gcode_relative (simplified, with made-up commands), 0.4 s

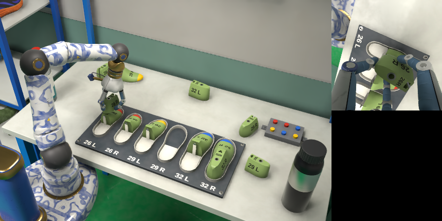R 376 -28 112, -21 18 -96, 97 -11 -23, 50, tips 0 -29 145, 31 17 147, -29 17 146. Base. Camera -652 -771 1156, 69 32 -65, 42 -91 1

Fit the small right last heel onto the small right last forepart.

G91 G1 X-53.4 Y-78.7 Z0.0 A0.3 B0.2 C6.2 S34.6
M100 (index) -1.7 0.2 -1.0
